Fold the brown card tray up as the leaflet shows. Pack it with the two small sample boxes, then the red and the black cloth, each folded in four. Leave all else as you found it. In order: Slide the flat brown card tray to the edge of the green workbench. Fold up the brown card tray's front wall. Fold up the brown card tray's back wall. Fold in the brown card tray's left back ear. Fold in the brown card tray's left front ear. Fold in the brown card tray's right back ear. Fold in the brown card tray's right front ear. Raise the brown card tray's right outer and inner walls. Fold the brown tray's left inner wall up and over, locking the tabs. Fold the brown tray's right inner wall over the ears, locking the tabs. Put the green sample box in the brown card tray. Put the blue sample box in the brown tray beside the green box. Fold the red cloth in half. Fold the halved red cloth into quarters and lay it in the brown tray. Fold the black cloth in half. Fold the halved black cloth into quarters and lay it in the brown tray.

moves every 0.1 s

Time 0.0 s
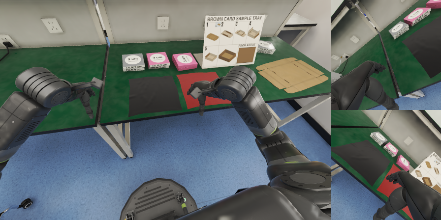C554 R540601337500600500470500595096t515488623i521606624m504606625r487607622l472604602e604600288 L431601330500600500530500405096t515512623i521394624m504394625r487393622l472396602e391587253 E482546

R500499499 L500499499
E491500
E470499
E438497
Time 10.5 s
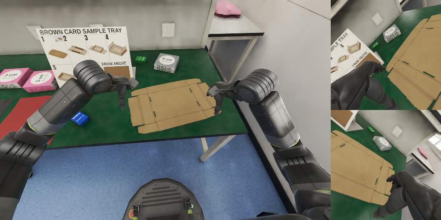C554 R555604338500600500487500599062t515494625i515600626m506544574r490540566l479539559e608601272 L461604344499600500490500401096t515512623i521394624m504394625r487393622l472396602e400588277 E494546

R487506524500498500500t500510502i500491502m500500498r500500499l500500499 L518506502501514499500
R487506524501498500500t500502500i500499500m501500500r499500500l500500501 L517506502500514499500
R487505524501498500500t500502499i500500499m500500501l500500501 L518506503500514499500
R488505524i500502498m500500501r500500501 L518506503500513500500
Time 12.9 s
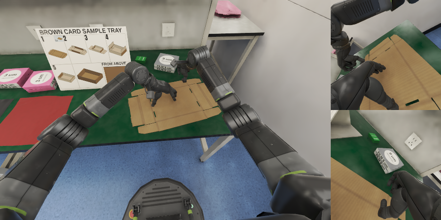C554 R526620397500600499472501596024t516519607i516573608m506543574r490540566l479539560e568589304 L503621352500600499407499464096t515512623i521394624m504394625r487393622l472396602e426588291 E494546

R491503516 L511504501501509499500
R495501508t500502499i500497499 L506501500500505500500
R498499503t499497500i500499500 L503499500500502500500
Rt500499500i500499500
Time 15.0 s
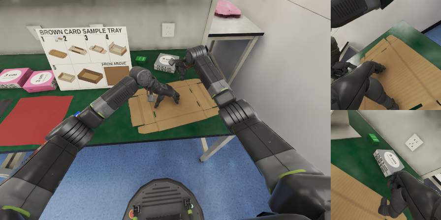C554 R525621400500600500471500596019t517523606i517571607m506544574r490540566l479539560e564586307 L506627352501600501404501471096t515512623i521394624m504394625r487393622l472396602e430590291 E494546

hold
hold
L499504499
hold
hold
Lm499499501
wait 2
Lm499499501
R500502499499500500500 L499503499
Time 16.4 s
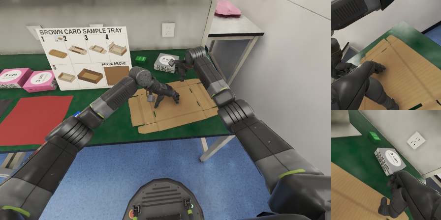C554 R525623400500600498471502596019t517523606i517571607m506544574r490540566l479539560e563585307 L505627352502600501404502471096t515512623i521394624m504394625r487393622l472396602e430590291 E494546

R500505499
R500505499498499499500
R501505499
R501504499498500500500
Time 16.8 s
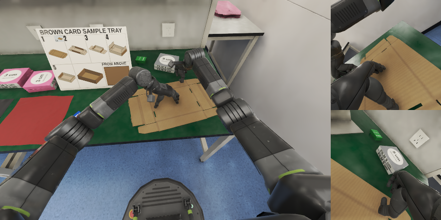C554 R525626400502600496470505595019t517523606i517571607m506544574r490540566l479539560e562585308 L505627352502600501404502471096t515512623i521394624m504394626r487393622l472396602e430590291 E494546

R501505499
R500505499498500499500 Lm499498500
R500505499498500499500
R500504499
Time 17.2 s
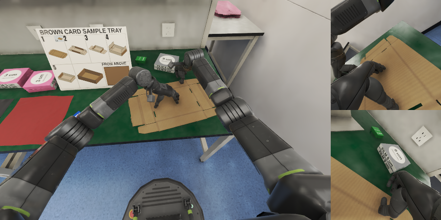C554 R525628400502600493471507595019t517523606i517571607m506544574r490540566l479539560e561584308 L505627352502600501404502471096t515512623i521394624m504394626r487393622l472396602e430590291 E494546

R500503499
R500502499 Lm499498500
R500501499 Lm499498499
R500501499
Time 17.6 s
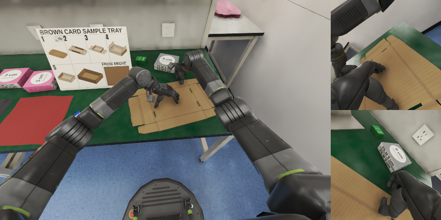C554 R525629400502600492471508595019t517523606i517571607m506544574r490540566l479539560e561584308 L505627352502600501404502471096t515512623i521394624m504394625r487393622l472396602e430590291 E494546

hold
R500500499
R500501499
R500501499 Lm499498501
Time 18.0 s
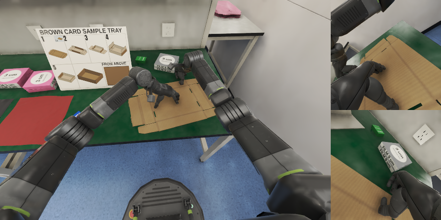C554 R525630400502600493471508595019t517523606i517571607m506544574r490540566l479539560e560585308 L505627352502600501404502471096t515512623i521394624m504393624r487393622l472396602e430590291 E494546

R500501499
hold
R500501499
R500501500
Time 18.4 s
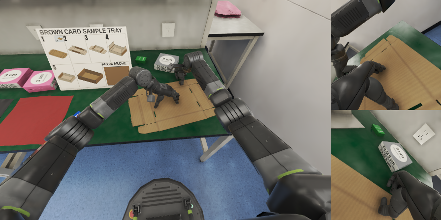C554 R525631400502600493471508595019t517523606i517571607m506544574r490540566l479539560e560585308 L505627352502600501404502471096t515512623i521394624m504394625r487393622l472396602e430590291 E494546

R500501499
R500500499
R501501499
hold
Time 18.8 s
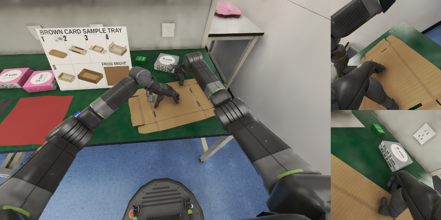C554 R525631400502600493471508595019t517523606i517571607m506544574r490540566l479539560e560585308 L505627352502600501404502471096t515512623i521394624m504394625r487393622l472396602e430590291 E494546

R500501499i500500501
R500499499
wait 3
Ri499500501
hold
R501500499
R501500498
R502500498
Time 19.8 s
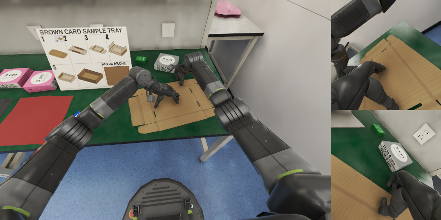C554 R525631400502600493471508595019t517523607i517571608m506544574r490540566l479539560e560585308 L505627352502600501404502471096t515512623i521394624m504393625r487393622l472396602e430590291 E494546

R501500497
R501500497
R501500497
R501501497i500501500
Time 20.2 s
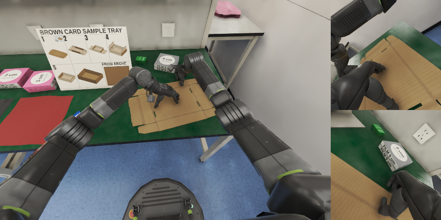C554 R525631399502600493471508595019t517523607i517571608m506544574r490540566l479539560e561586307 L505627352502600501404502471096t515512623i521394624m504394625r487393622l472396602e430590291 E494546

R501500497
R501500497
R501500497
hold
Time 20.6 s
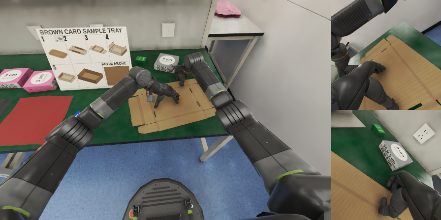C554 R526631398502600493471508595019t517523607i517571608m506544574r490540566l479539560e562587307 L505627352502600501404502471096t515512623i521394624m504394625r487393622l472396602e430590291 E494546

R501500497i500499500
hold
R501500497
hold
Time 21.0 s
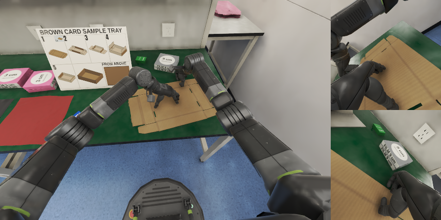C554 R526631397502600493471508595019t517523607i517571607m506544574r490540566l479539560e563587306 L505627352502600501404502471096t515512623i521394624m504394625r487393622l472396602e430590291 E494546

R501499497
R501500497
hold
R501500498
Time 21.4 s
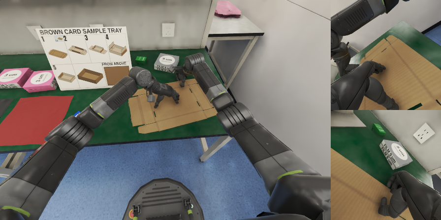C554 R526631397502600493471508595019t517523607i517571607m506544574r490540566l479539560e563588306 L505627352502600501404502471096t515512623i521394624m504394625r487393622l472396602e430590291 E494546

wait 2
R500500499
hold
Ri499501501
hold
R500500498 Lm499499500
hold
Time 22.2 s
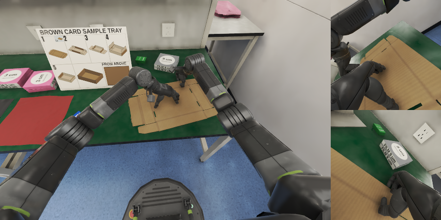C554 R526631396502600493471508595019t517523607i517571607m506544574r490540566l479539560e564589306 L505627353502600501404502471096t515512623i521394624m504394625r487393622l472396602e430590291 E494546

R500500498
R500500498
R501500497
hold
hold
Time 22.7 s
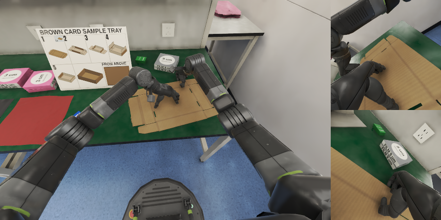C554 R526631396502600493471507595020t517523606i517572608m506544574r490540566l479539560e564589305 L505627352502600501404502471096t515512623i521394624m504394625r487393622l472396602e430590291 E494546

R501500498i500498501
R501500497 Lm499499501
hold
R500499499500500500500i500497500
hold
Ri500496499
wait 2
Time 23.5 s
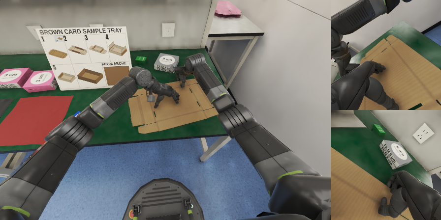C554 R526631396502600493471507595020t517523607i516572609m506544574r490540566l479539560e565589305 L505627352502600501404502471096t515512623i521394624m504394625r487393622l472396602e430590291 E494546

R500498499
R500496499i501496498 Lm499498500
R500495499i501495498
R500494498
R500493498
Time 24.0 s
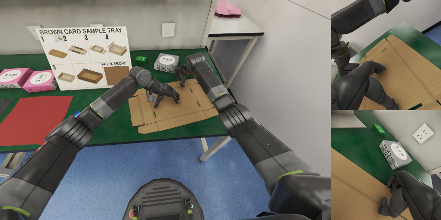C554 R526630395502600493471508595018t517523607i517569607m506544574r490540566l479539560e565589305 L505627352502600501404502471096t515512623i521394624m504392625r487393622l472396602e430590291 E494546

R501493498i500499499
R501493499i500502501
R500493499i500503501 Lm500501501
R500493499
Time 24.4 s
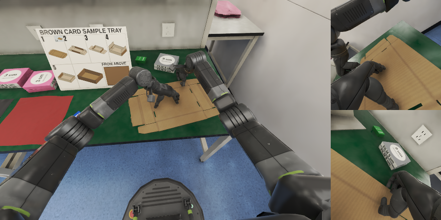C554 R526628395502600493471507595018t517523607i517570608m506544574r490540566l479539560e565589305 L505627352502600501404502471096t515512623i521394624m504392625r487393622l472396602e430590291 E494546

R500494498
Lm500502501
L499504498
hold
Lm500502501
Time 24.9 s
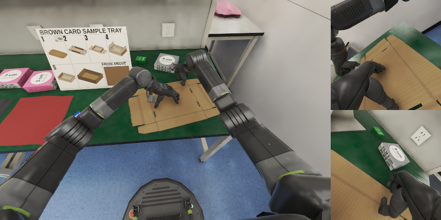C554 R526627395502600493471507595019t517523606i517571608m506544574r490540566l479539560e566589305 L505627352502600501404502471096t515512623i521394624m504392625r487393622l472396602e430590291 E494546

Lm500503501
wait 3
R499499500 Lm500504501
hold
hold
Lm501504501
hold
L499504499
L499505499m501505501
L499506498
L498507498
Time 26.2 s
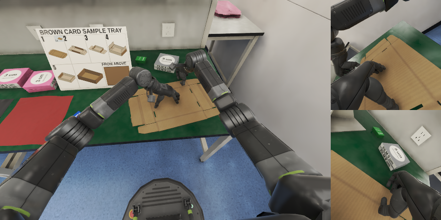C554 R526627395502600493471507595019t517523606i517571608m506544574r490540566l479539560e565589305 L506627353502600501404502471096t515513623i521394624m504393625r487393622l472396602e430590291 E494546

L498507498
L498507498t500498501
hold
Lm500505502
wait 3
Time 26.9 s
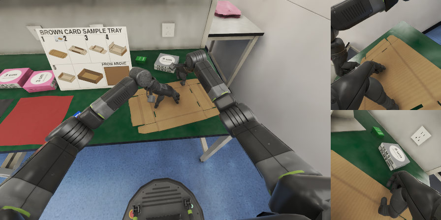C554 R526627395502600493471507595019t517523606i517571608m506544574r490540566l479539560e565589305 L506627353503600501404503471096t515513623i521394624m504393625r487393622l472396602e430591291 E494546

R499501502499500500500
R499503505 L498508498
R498506507499500499500 Lt501497501
R498507506
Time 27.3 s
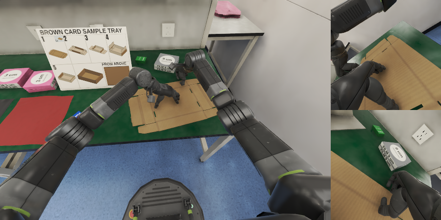C554 R526629397503600491471509595019t517523606i517571608m506544574r490540566l479539560e563587307 L506627353503600501404503471096t515513623i521394624m504393625r487393622l472396602e430591291 E494546

R498507504
R500506501
R500505500 Lt500497501
R500503499
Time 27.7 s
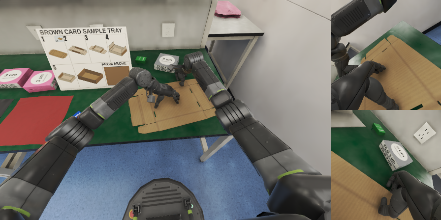C554 R525631398503600492471509595019t517523606i517571608m506544574r490540566l479539560e561586307 L506627353503600501404503471096t515513623i521394624m504393625r487393622l472396602e430591291 E494546

R500502498
R501501497
R502501496i499500500 Lt500496501
R502501496 Lm499505502
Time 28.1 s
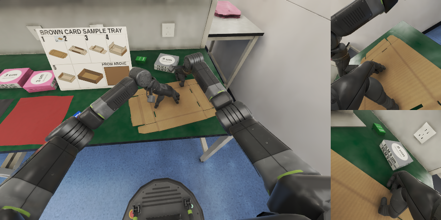C554 R526631397503600492471509595019t517523606i517571607m506544574r490540566l479539560e562587307 L506627353503600501404503471096t515513623i521394624m504393625r487393622l472396602e430591291 E494546

hold
R501500497
R501500497 Lm500506502
R502501497
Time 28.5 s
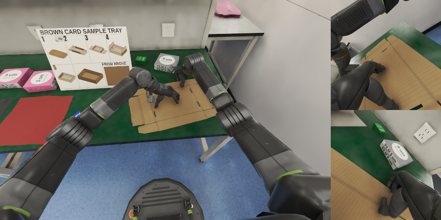C554 R526631396503600492471509595019t517523606i517571607m506544574r490540566l479539560e563588306 L506627353503600501404503471096t515512623i521394624m504393625r487393622l472396602e430591291 E494546

R501501497 Lt501496501
R501500497i500501501
R501500497 Lt501495501
hold
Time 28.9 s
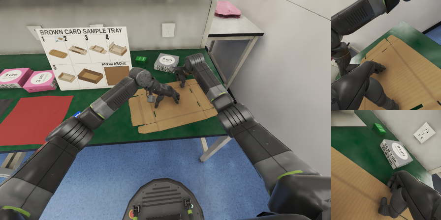C554 R526631396503600492471508595019t517523606i517572608m506544574r490540566l479539560e564589306 L506627353503600501404503471096t515511623i521394624m504393625r487393622l472396602e430591291 E494546

R501501498
Ri500499501 Lt500495501
hold
Lt500495501
Ri500498501 Lt500496501
Lt500498500
hold
Lm499507502
Ri500498500 Lt500497501
hold
Ri500497500
